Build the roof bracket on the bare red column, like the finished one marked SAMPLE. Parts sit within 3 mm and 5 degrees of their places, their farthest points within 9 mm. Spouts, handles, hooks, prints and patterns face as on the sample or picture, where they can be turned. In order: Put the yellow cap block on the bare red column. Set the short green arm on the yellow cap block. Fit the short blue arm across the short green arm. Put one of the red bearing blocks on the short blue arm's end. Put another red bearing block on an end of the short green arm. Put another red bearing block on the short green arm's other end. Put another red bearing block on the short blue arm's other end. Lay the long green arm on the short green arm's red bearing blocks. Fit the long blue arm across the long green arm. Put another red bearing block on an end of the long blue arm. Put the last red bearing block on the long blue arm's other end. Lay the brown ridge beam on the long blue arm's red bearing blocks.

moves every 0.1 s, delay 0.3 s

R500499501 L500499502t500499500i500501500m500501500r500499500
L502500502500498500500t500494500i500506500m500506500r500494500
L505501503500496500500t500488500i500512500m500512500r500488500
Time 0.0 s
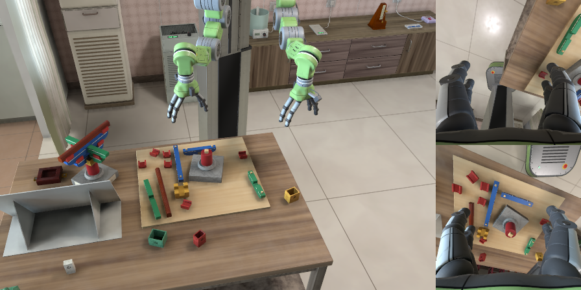C540 R471732585500600500585500552126t518426647i518574647m482574647r482426647e491697654 L581732578500600500415500447126t518574647i518426647m482426647r482574647e579685654

L510502505500492500500t500489500i500512500m500512500r500488500
R501499502 L515503506500487500500t500491500i500511500m500511500r500489500
L518504507499483500500t500494500i500511500m500511500r500489500
L519504508500482500500t500495500i500511500m500511500r500489500
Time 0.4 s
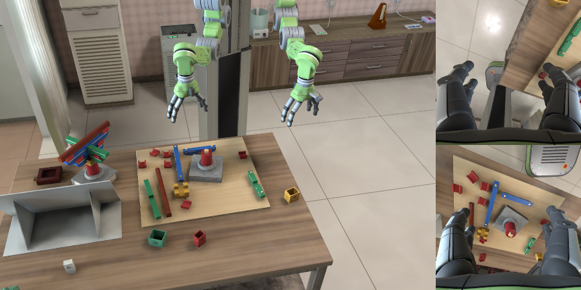C540 R471732585500600500585500552126t518426647i518574647m482574647r482426647e491697654 L583733579500600500417500444114t518565647i518435647m482435647r482565647e580685655

L520505508500481500500t500495500i500504500m500504500r500496500
L520504508500481500500t500493500i500504500m500504500r500496500
L520505508500482500500t500501500
L520505508500482500500t500496501i500515500m500515500r500485500
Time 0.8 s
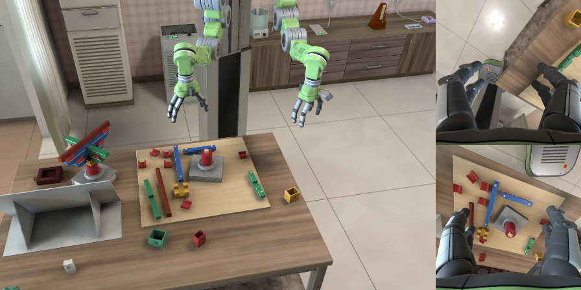C540 R471732585500600500585500552126t518426647i518574647m482574647r482426647e491697654 L591735582500600500434500424093t518557647i518448647m482448647r482552647e583688657

L521505508500481499500t500500499i500501500m500501500r500499500
L521505508500481499500t500497500i500502500m500502500r500498500
L520505508500481500500t500497499i500494499m500494499r500506499
L520505508500482500500
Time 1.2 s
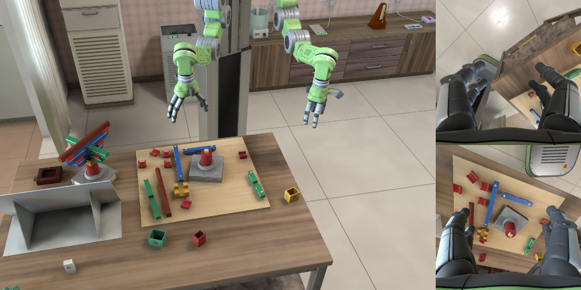C540 R471732585500600500585500552126t518426647i518574647m482574647r482426647e491697654 L599737584500600500459500409082t518553647i518455647m482455647r482545647e586691659

L520504508500482500500i500497500m500497500r500503500
L520505508500481500500i500499500m500499500r500501500
L520505508500481500500
L520504508500482499500
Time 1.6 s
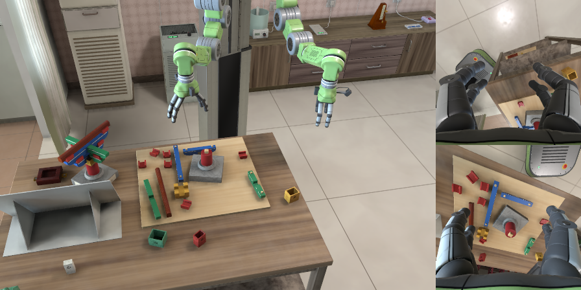C540 R471732585500600500585500552126t518426647i518574647m482574647r482426647e491697654 L608739587500600500486500401082t518549646i518451646m482451646r482549646e590693660

L520505508500482499500
L520505508500481500500
L520505508500481500500
L520504507499482500500
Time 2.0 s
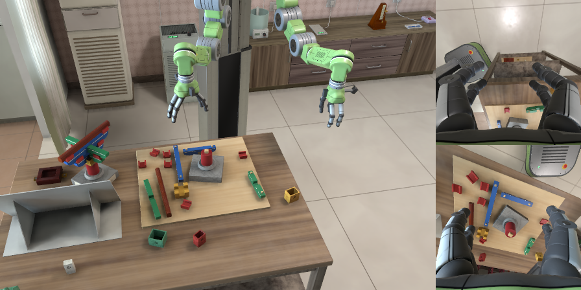C540 R471732585500600500585500552126t518426647i518574647m482574647r482426647e491697654 L617742590500600500515500401082t518549646i518451647m482451647r482549647e594695662

L519504507499483500500
L518504507500483500500
L515503507500486500500
L510502505500491500500
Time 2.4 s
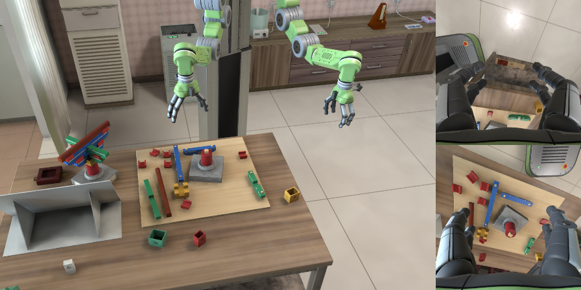C540 R471732585500600500585500552126t518426647i518574647m482574647r482426647e491697654 L626744593500600500542500409082t518549646i518451647m482451647r482549646e598697663

L505501503500495499500
L502500502500497499500
L501499502500499500500
hold
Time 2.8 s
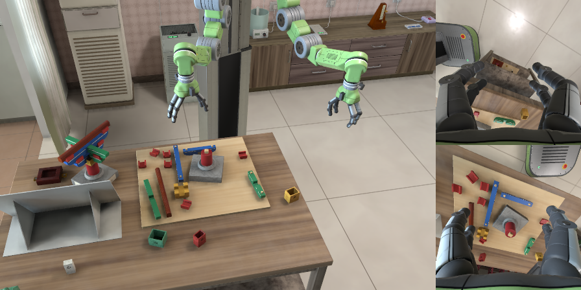C540 R471732585500600500585500552126t518426647i518574647m482574647r482426647e491697654 L632746595500600500558500419082t518549646i518451647m482451647r482549646e600698664

L500499501
hold
hold
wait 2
L499499502
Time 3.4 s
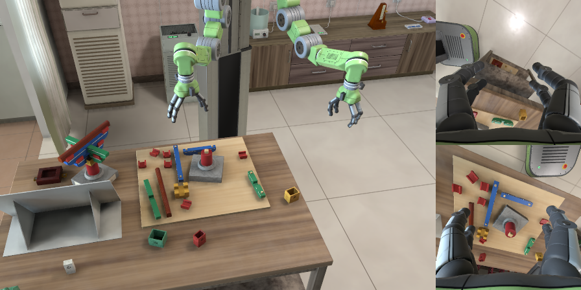C540 R471732585500600500585500552126t518426647i518574647m482574647r482426647e491697654 L632746595500600500559500420082t518549646i518451647m482451647r482549646e601698664

hold
L500499502
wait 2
B499499499
B496492490
B491481474
B484469457
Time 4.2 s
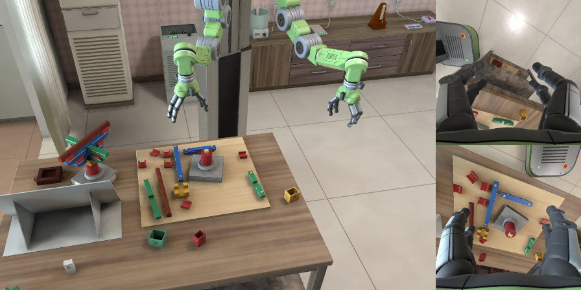C540 R471732585500600500585500552126t518426647i518574647m482574647r482426647e491697654 L632746595500600500559500420082t518549646i518451647m482451647r482549646e601698664

B478460445
B475454437
B474452434
B475454437
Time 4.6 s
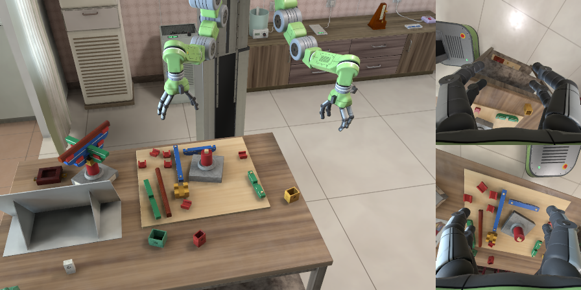C540 R456731589499600500589501546126t518426647i518574647m482574647r482426647e479697656 L618747587499600500553500415082t518549646i518451647m482451647r482549646e589698658

B479461446
B484470458
B490481474
B497492488
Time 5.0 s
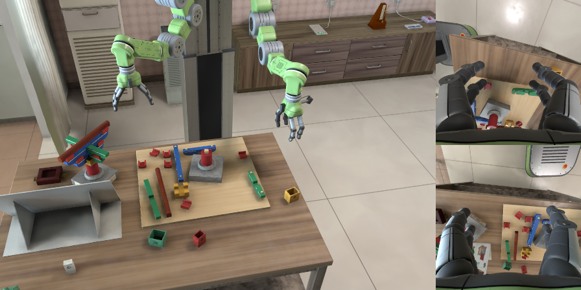C540 R408733604501600500596499528126t518426647i518574647m482574647r482426647e447697666 L566745571501600500536500407082t518549646i518451647m482451647r482549646e555698647

B505493488
B514483475
B522469459
B528459446
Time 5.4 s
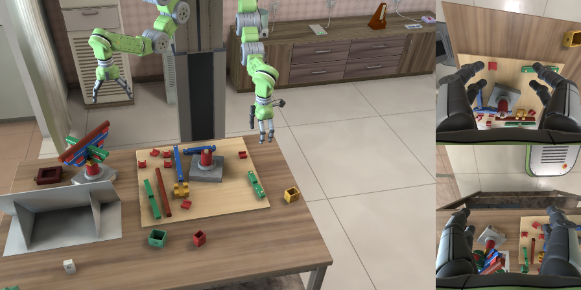C540 R389732615500600500598500519126t518426647i518574647m482574647r482426647e433697673 L544745568501600500527500404082t518549646i518451647m482451647r482549646e539698643

B531452438
B531450435
B530454439
B526461448
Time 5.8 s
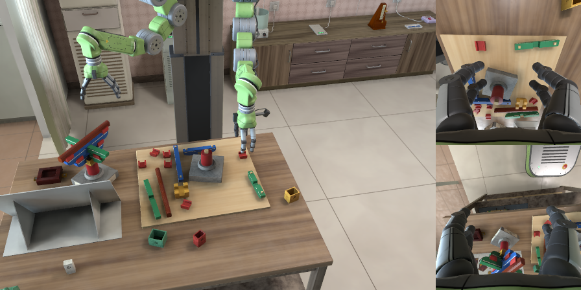C540 R372731615499600500600501508126t518426647i518574647m482574647r482426647e418697667 L520746551499600500516500401082t518549646i518451647m482451647r482549646e521698627

B519471460
B511483476
B504495491
hold
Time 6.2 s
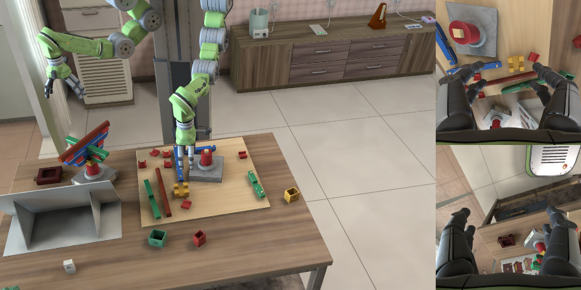C540 R335733620501600500599499489126t518426647i518574647m482574647r482426647e395697664 L468746530501600500498500400082t518549646i518451647m482451647r482549646e487698605

hold
hold
hold
hold
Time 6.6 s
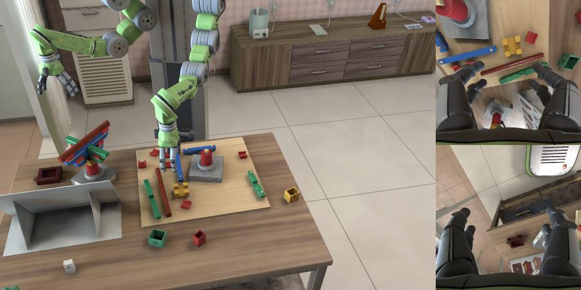C540 R329732624500600500599500485126t518426647i518574647m482574647r482426647e390697665 L459746528500600500493500400082t518549646i518451647m482451647r482549646e480698601

hold
hold
hold
hold
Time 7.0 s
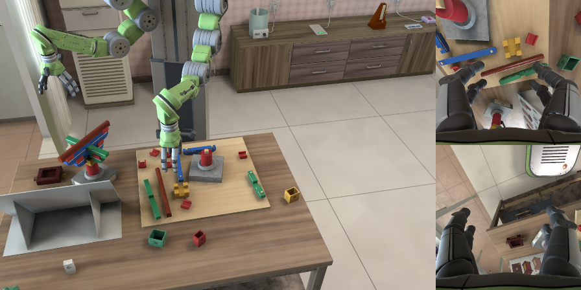C540 R329732624500600500599500485126t518426647i518574647m482574647r482426647e389697664 L459746528500600500493500400082t518549646i518451647m482451647r482549646e479698601

L503506500500498500500
L505516499500496500500
L508528497500493500500
L511538496500490500500
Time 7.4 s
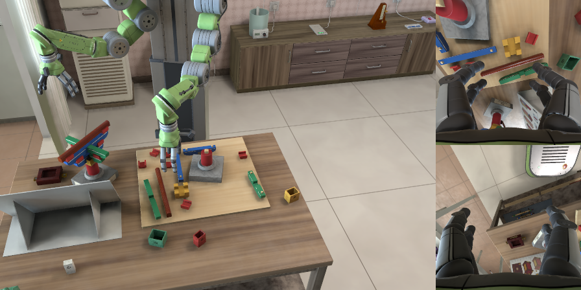C540 R329732624500600500599500485126t518426647i518574647m482574647r482426647e389697664 L459746528500600500493500400082t518549646i518451647m482451647r482549646e479698601

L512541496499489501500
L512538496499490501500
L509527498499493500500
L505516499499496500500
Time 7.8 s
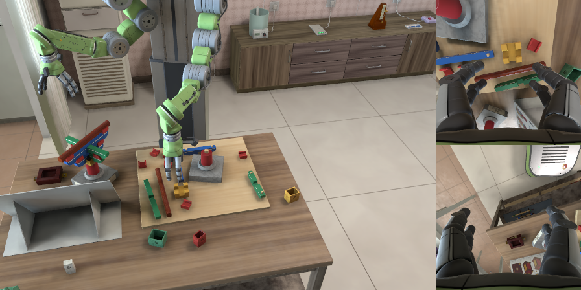C540 R329732624500600500599500485126t518426647i518574647m482574647r482426647e389697664 L462758527501600501504501400082t518549646i518451647m482451647r482549646e481702601

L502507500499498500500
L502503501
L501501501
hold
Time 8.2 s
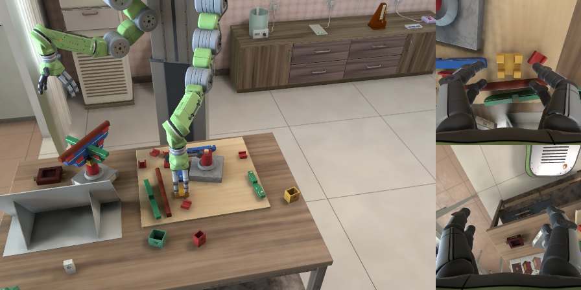C540 R329732624500600500599500485126t518426647i518574647m482574647r482426647e389697664 L466770525500600500515500401082t518549646i518451647m482451647r482549646e482704600

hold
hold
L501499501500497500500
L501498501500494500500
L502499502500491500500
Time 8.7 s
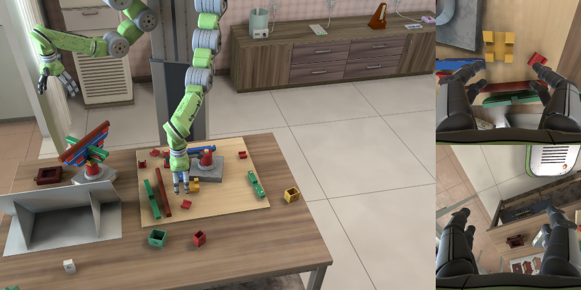C540 R329732624500600500599500485126t518426647i518574647m482574647r482426647e389697664 L466771525500600500515500401082t518549646i518451647m482451647r482549646e482704600

L503500502500487500500
L503500502500484500500
L503499502500482501500
L503500503500481500500
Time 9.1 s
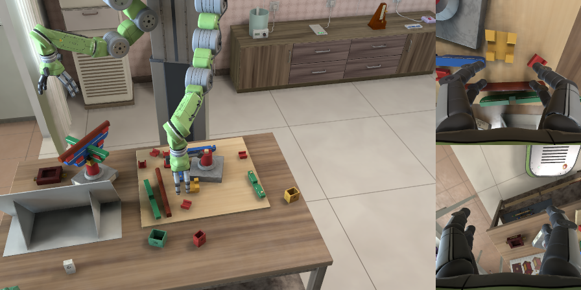C540 R329732624500600500599500485126t518426647i518574647m482574647r482426647e389697664 L466771525500600500524500403082t518549646i518451647m482451647r482549646e483704600

L503500503500481500500
L502499503500482500500
L503499502500482500500
L503499502500481500500
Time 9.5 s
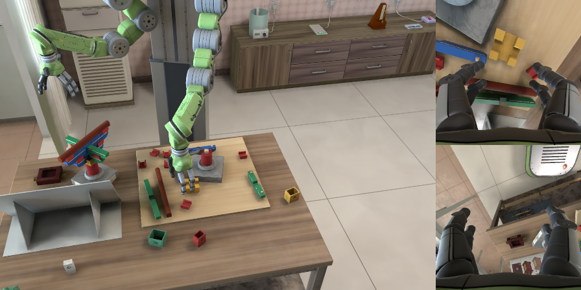C540 R329732624500600500599500485126t518426647i518574647m482574647r482426647e389697664 L467771526500600500549500413082t518549646i518451647m482451647r482549646e483705601

L503499502500481500500
L503499503500482500500
L503499503500482500500
L503500502500481500500
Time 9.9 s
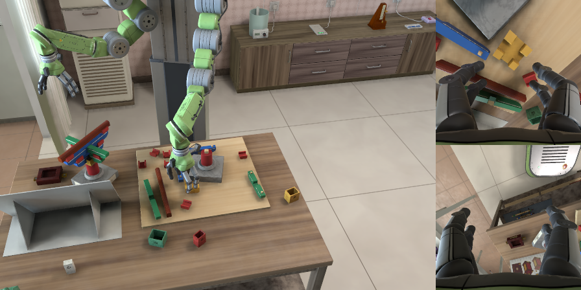C540 R329732624500600500599500485126t518426647i518574647m482574647r482426647e389697664 L468771526500600500571500430082t518549646i518451647m482451647r482549646e484706602

L503500502500481500500
L503499502500481500500
L503499503500482500500
L503499503500482500500
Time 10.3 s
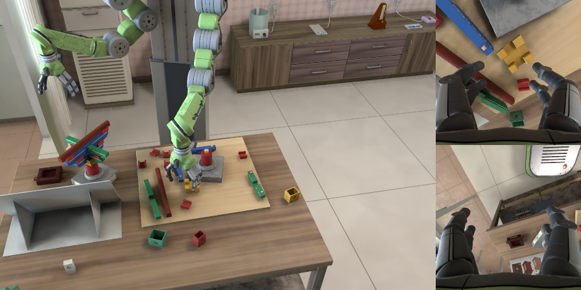C540 R329732624500600500599500485126t518426647i518574647m482574647r482426647e389697664 L469771527500600500587500450082t518549646i518451647m482451647r482549646e484707603

L503500503500481500500
L503500502500481500500
L503499502500482500500
L502499502500485500500
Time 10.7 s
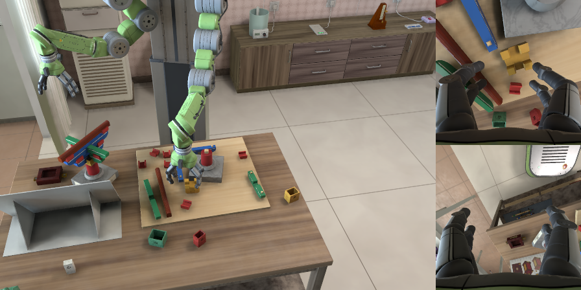C540 R329732624500600500599500485126t518426647i518574647m482574647r482426647e389697664 L470771528500600500598500480082t518549646i518451647m482451647r482549646e485708604

L502499502500489500500
L502499501500493500500
L501499501500496500500
hold
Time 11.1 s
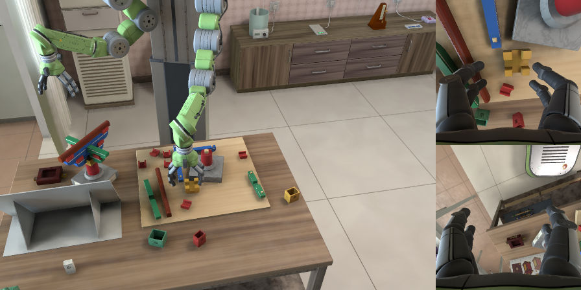C540 R329732624500600500599500485126t518426647i518574647m482574647r482426647e389697664 L471771528500600500600500507082t518549646i518451647m482451647r482549646e485708604

hold
L505500504
L510500506500501500500
L510499506
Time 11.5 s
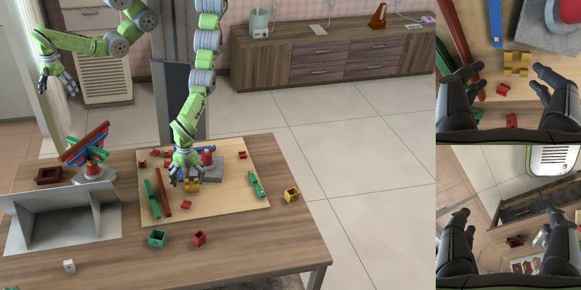C540 R329732624500600500599500485126t518426647i518574647m482574647r482426647e389697664 L472771528500600500599500515082t518549646i518451647m482451647r482549646e485708604

L507499505500501501500
L505500504
hold
L501499501
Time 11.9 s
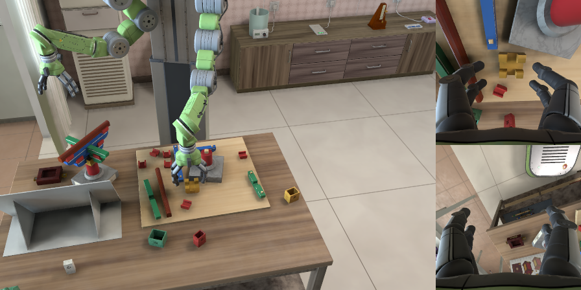C540 R329732624500600500599500485126t518426647i518574647m482574647r482426647e389697664 L474771530500600500599500514082t518549646i518451647m482451647r482549646e486710606

hold
hold
L501506501t500494500i500506500m500506500r500494500
L501513501t500489500i500511500m500511500r500489500
L500516501t500489500i500512500m500512500r500488500
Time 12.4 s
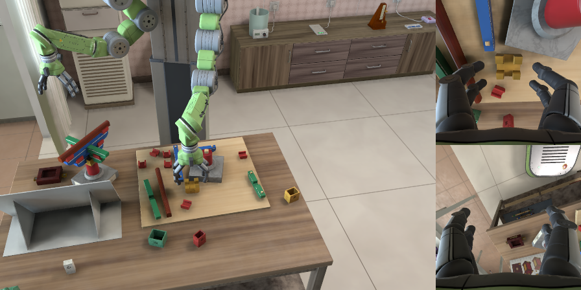C540 R329732624500600500599500485126t518426647i518574647m482574647r482426647e389697664 L476771531500600500599500513082t518549646i518451647m482451647r482549646e487710607

L500516501t500491500i500512500m500512500r500488500
L500512502t500494500i500506500m500506500r500494500
L501507501499500500500t500493500i500510499m500510499r500490499
Lt500499500i500502500m500502500r500498500
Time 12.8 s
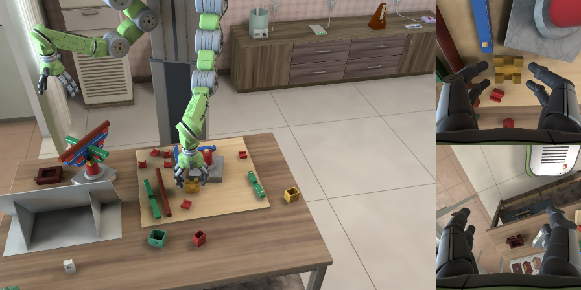C540 R329732624500600500599500485126t518426647i518574647m482574647r482426647e389697664 L476776531500600501599500513064t518540646i518460647m482460647r482541647e487711607

Lt500496499i500506499m500506499r500494499
Lt500486497i500520496m500520496r500480496
Lt500477494i500532490m500532490r500468490
Lt500477493i500533489m500533489r500467489
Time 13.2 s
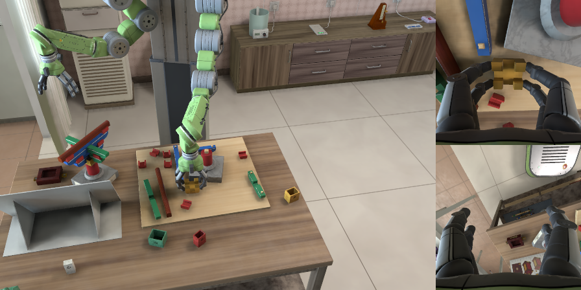C540 R329732624500600500599500485126t518426647i518574647m482574647r482426647e389697664 L476780531500600500599500513052t518534647i518466646m482466646r482534646e487711607

Lt500479494i500530490m500530490r500470490
Lt500482495i500527492m500527492r500473492
Lt500484496i500525493m500525493r500476493
Lt500485496i500523494m500523494r500477494
Li500522494m500522494r500478494
L500499501t500486497i500521495m500521495r500479495
L500492501
L501483502
L504469507500502500500
L507459514500503500500
